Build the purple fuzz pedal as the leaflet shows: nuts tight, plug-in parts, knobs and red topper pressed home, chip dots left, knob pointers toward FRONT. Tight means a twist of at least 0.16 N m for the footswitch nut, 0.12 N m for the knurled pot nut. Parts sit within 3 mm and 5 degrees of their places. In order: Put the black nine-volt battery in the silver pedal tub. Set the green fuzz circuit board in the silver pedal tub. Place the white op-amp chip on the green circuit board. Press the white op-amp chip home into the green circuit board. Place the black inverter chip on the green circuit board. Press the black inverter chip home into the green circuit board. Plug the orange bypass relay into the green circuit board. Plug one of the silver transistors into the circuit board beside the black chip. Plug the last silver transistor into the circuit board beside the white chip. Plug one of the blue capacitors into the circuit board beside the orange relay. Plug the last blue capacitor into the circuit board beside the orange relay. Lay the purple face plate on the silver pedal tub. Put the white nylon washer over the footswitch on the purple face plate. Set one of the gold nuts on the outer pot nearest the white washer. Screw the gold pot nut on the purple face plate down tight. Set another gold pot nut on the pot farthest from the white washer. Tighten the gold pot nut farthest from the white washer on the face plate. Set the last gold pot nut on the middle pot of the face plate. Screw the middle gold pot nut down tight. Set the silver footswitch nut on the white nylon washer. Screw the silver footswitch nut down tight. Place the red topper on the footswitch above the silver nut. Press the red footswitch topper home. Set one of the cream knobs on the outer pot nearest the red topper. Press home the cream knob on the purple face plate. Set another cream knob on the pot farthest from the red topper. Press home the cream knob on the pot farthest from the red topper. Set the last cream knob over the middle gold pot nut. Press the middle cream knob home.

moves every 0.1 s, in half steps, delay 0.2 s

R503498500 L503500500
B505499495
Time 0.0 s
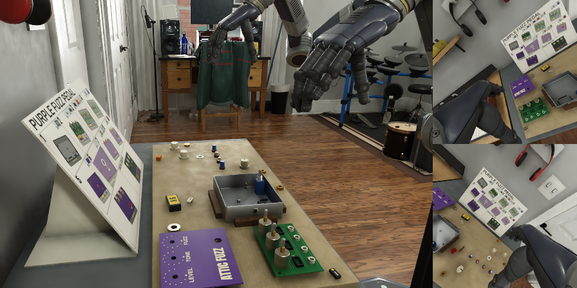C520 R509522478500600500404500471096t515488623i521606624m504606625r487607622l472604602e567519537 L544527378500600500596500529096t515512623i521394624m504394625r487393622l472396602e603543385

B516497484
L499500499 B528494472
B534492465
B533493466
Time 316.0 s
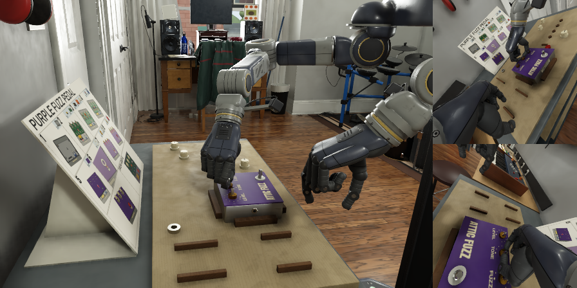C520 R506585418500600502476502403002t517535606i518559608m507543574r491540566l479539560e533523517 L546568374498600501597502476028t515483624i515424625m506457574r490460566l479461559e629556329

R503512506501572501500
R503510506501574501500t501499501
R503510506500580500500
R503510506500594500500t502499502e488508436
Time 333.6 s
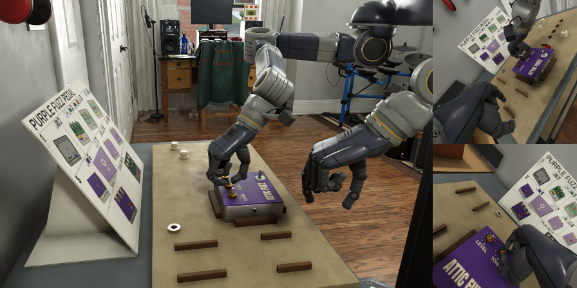C520 R506585419503600502412503453002t518535606i518560608m507544574r491540566l479539560e530515506 L546568374498600501597502476028t515483624i515424625m506457574r490460566l479461559e629556329

R500496500500432500500e506460509
R497498500499436501500
R499502501499438501500
R501504501499440499500e498556513
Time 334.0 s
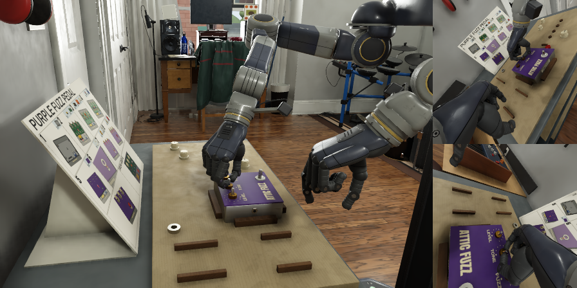C520 R506585419501600503450504414002t518535606i518559608m507544574r491540566l479539560e532506512 L546568374498600501597502476028t515483624i515424625m506457574r490460566l479461559e629556329

R501506501500478500500e499506496
R503508500501524501500
R506508503501550501500
R504510504500556500500
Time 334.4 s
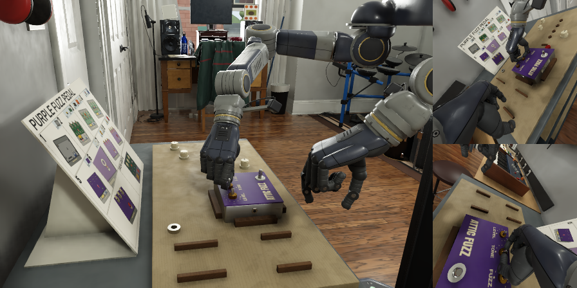C520 R505586419501600503473503404001t518535606i518558606m507544574r491540566l479539560e532513514 L546568374498600501597502476028t515483624i515424625m506457574r490460566l479461559e629556329

R504510504500558500500i499502502
R503510506500560500500i499503503
R503510506500560500500
R503510506501568501500t500498502i499504504
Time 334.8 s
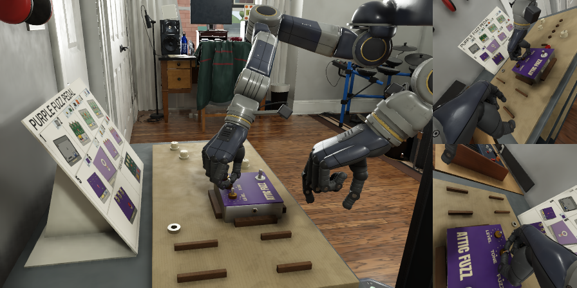C520 R506586419502600502436503423000t517536605i519557606m507544574r491540566l479539560e532501509 L546568374498600501597502476028t515483624i515424625m506457574r490460566l479461559e629556329

R503510506501586501500e491514439
R503510506501600501500i499504505e492514421
R503510506500606500500i499505505e495524409
R504510504501608499500t501497502e501528407
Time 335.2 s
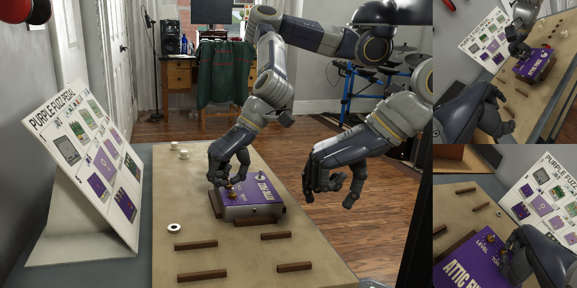C520 R506586419502600500404502470000t517536605i519557606m507544574r491540566l479539560e531501501 L546568374498600501597502476028t515483624i515424625m506457574r490460566l479461559e629556329

R504510504503610500500i498506505e507536407
R504508504501610501500t502497503i498507506e512538412
R504506504501608501500i498508506e517542420
R507506504503592500500
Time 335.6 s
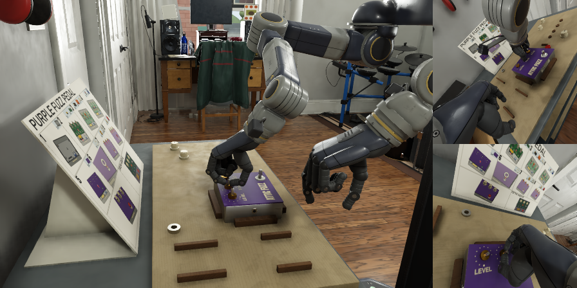C520 R506586419502600498413503549000t517535606i519557607m507544574r491540566l479539560e531506482 L546568374498600501597502476028t515483624i515424625m506457574r490460566l479461559e629556330

R507508504501550499500t501498502i498508505
R506508506500516500500
R504508504i497508504
hold
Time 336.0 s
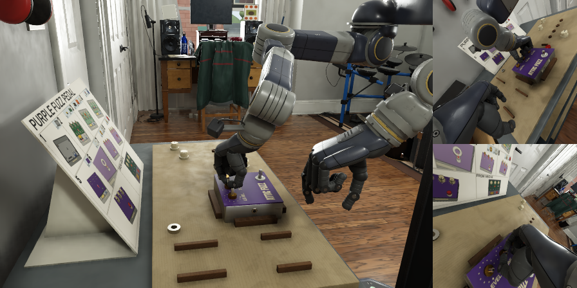C520 R506585419501600498449503586002t518534607i518558608m507544574r491540566l479539560e534512470 L546568374498600501597502476028t515483624i515424625m506457574r490460566l479461559e629555330

R503506503501484501500t500492502i497513503
R501500504500444500500t499491502i497514502e490476535
R499494504500410500500t499491503i500504499
R500494503501396501500t499493501i501495497e486462572
